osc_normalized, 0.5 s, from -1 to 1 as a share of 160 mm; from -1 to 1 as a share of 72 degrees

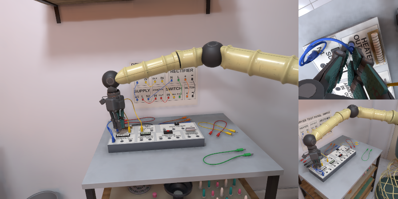R 910 72 94, -7 0 -100, 11 -99 0, 10. Camera 176 597 499, 66 -68 -30, -73 -68 -6

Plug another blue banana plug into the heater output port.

[0.003, -0.005, -0.084, -0.001, 0.014, 0.000, 0.90]
